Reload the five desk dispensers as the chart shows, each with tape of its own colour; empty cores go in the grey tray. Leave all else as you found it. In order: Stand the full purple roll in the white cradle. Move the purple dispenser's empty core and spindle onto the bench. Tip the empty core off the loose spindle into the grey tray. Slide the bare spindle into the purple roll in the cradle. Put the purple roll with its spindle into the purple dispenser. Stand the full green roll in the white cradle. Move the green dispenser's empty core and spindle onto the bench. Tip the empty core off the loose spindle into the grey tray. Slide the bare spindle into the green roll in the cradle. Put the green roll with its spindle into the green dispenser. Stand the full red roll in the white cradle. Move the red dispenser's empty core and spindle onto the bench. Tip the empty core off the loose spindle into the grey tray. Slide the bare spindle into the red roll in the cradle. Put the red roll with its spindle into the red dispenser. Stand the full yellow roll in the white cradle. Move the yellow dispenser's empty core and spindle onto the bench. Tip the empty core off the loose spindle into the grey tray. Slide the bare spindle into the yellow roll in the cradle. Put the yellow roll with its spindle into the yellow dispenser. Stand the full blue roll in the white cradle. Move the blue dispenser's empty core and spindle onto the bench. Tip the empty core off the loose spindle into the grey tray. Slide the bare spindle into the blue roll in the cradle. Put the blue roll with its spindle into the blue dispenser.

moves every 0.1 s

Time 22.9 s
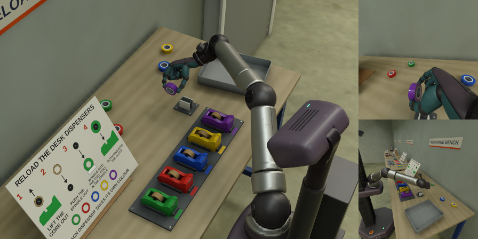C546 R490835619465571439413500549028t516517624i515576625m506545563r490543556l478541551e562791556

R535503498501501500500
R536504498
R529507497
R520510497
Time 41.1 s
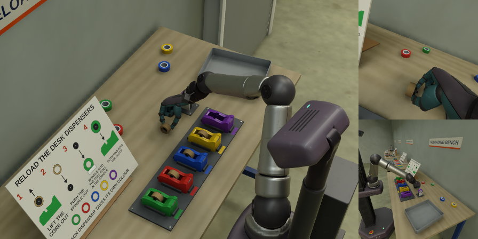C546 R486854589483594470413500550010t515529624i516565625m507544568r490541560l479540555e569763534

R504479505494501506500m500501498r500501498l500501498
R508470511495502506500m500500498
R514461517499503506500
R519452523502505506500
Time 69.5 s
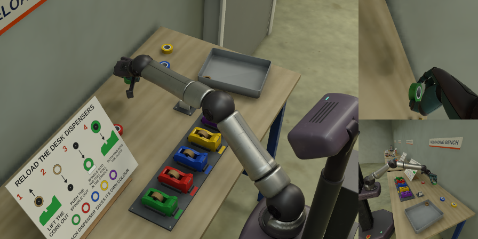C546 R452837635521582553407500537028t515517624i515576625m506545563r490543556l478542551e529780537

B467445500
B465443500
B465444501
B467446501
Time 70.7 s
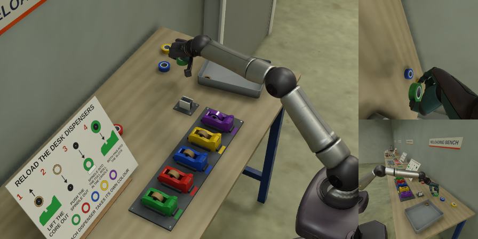C546 R500837661521582553407500537028t515517624i515576625m506545563r490543556l478542551e577781563

hold
hold
R502498494495500502500
R502497489490501505500
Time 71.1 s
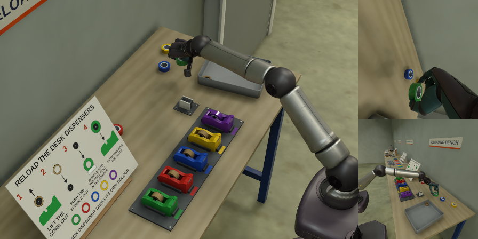C546 R500837661521583552407500537028t515517624i515576625m506545563r490543556l478542551e578781563

R504495483485502508500
R504494480482502509500
R505494478480502510500
R505494478479502510500
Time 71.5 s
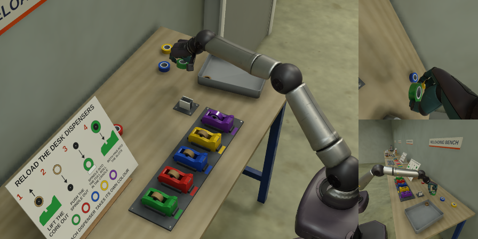C546 R500836655514592537408498539028t515517624i515576625m506545563r490543556l478542551e583778566

R505496478478502510500
R505497477478502510500
R505497477479502510500
R505498477479502510500
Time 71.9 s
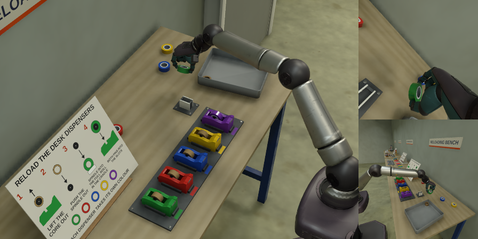C546 R501835645502600509409497542028t515517624i515576625m506545563r490543556l478542551e589776569

R505499478479502510500
R505500478478502510500
R505500478478502510500
R505500477479502511500
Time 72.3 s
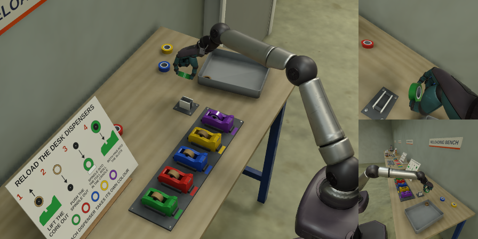C546 R502835636489598484411498545028t515517624i515576625m506545563r490543556l478542551e595776572

R505500477479502510500
R505500477479502510500
R505500477479502510500
R505502477479502510500
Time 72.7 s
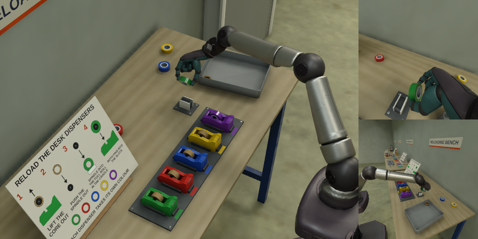C546 R503835628477589461412498548028t515517624i515576625m506545563r490543556l478542551e602776575

R505502478479502510500
R505503479481502509500
R504507483485501508500
R503513487489501506500t500515498r499501500
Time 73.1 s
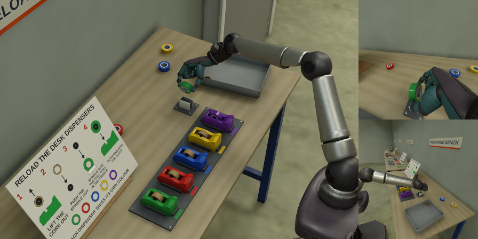C546 R504836620466575443414500550028t515517624i515576625m506545563r490543556l478542551e609777578

R502516493
R501516497
R501511499
hold
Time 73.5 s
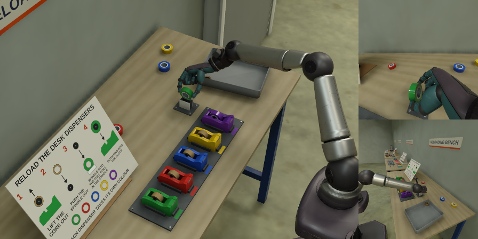C546 R504841618464571439414500551029t515517624i515575625m506545563r490543556l478542551e610779581

hold
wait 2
R500501499499500500500
R499503498
R499504497
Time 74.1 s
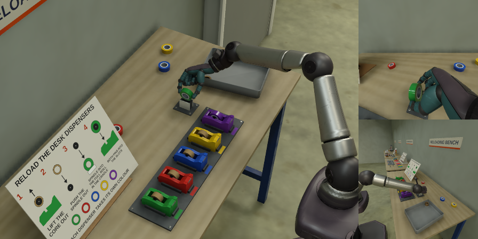C546 R504842618464570439414500551029t515517624i515575625m506545563r490543556l478542551e610780581

R499503497
R500502498498499502500
R501503500495500504500
R503505503491500505500
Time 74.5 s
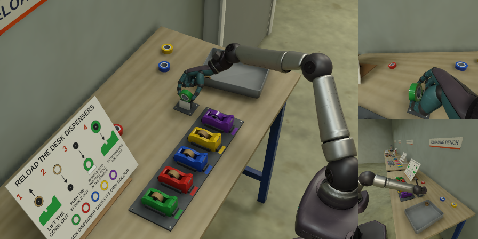C546 R504843617464569437414500550029t515517624i515575625m506545563r490543556l478542551e610782582

R503506504488500507500
R503506503489500506500
R502503502493500505500
hold
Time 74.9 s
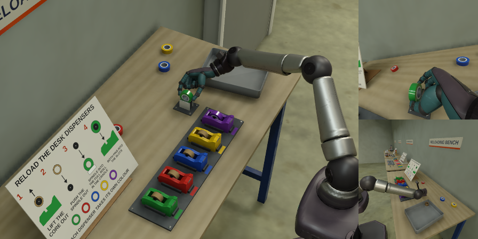C546 R504845619459557429414500550029t515517624i515575625m506545563r490543556l478542551e612788587

R501499499
hold
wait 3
R500499498
hold
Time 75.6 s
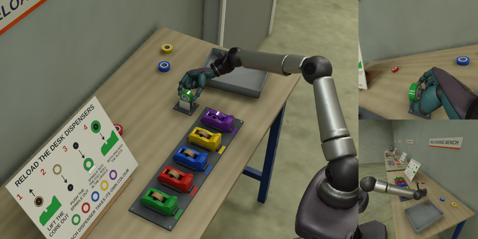C546 R504845619458556429414500550029t515517624i515575625m506545563r490543556l478542551e612788587

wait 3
Rt501509499i501492499
Rt500501500i500499500
Rt500498500i500502500
Rt500496500i500504500
Rt500493500i500507500m500499502r500499502l500499501
Rm500499506r500498503l501498503
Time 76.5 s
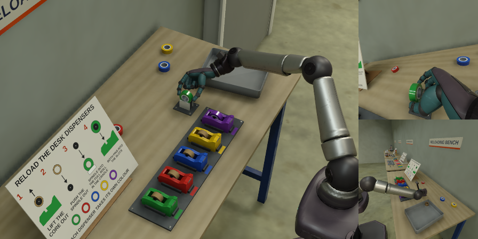C546 R504845618458556429414500550033t515514624i515579625m506545563r490543556l478542551e612788587

Rt500497500r500498507l501497504
Ri500501500m500500506r500500504l501499505
Rt500501500m500500506r500500503
Rr500500502l500499502
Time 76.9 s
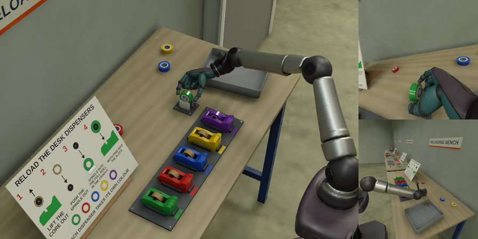C546 R504845618458556429414500550039t515509624i515584626m506544571r490542562l479539557e612788587

Rm500500503r500500502l500500502
Rr500500502
R502496500m500500501r500500502l501500502
R504489504
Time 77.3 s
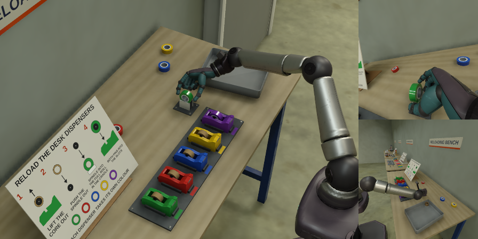C546 R504845618458556429414500550039t515510625i515584626m506544574r490541564l478539559e612788587

R505479502501500499500t500510500i500490500r500499502
R503467493503500498500t501503500i501496500r500499501
R499463477505500497500t500502500i500498500
R493469458507500496500t500503500i500496500
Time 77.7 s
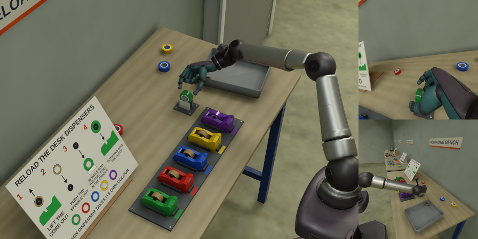C546 R505834615459560431414500551032t515514625i515579626m506544574r490540566l479539560e613782583

R488480443508500496500t500503500
R486490435509500495500t500504500
R485495433509500495500i500496499
R485497433509500495500t501508499i501491499m500500498r500500498l500501499
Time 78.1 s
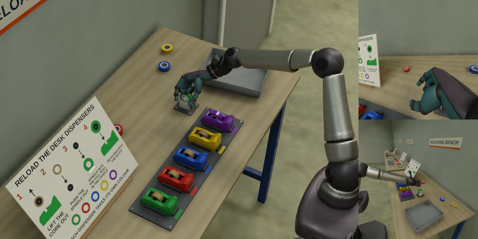C546 R500831594463569438414500551025t515518625i515573625m506544574r490540566l479539559e614767571

R485498433509500496500t500502500i500501500m499500500r500499500l500501500
R486498434509500496500i500503500m500500501r500500501
R486498434509500495500m500500501r500500501l500500501
R486498434509500495500
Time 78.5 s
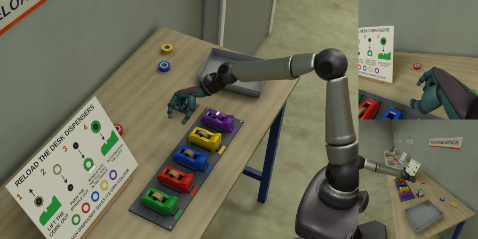C546 R495831574466576444414499551023t515520625i515574625m506544574r490540566l479539560e611758558

R486498434509500495500
R486498434509500495500
R485498434509500495500
R485498434509500496500
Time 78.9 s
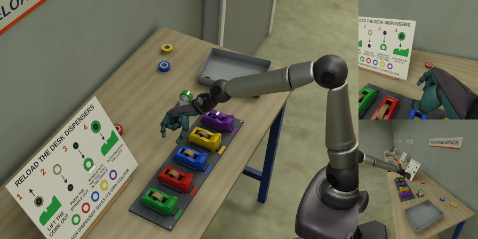C546 R489831549472584454414499551024t515520625i515574625m506544574r490540566l479539560e606751542

R486498434509500496500
R486497434510500496500
R486498434510500495500
R485499433509500495500
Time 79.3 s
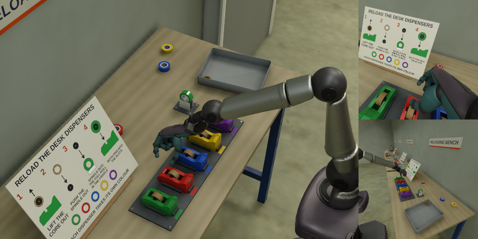C546 R484831529476590463414498550024t515520625i515574625m506544574r490540566l479539560e601748525

R486502435508501496500
R487505439508501496500
R490510449507500497500
R493515464505500498500
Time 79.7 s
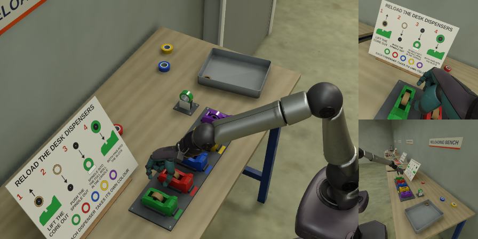C546 R479834506482594473414498551024t515520625i515574625m506544574r490540566l479539560e595749510

R496518479503500499500
R499519490
R501515496
hold
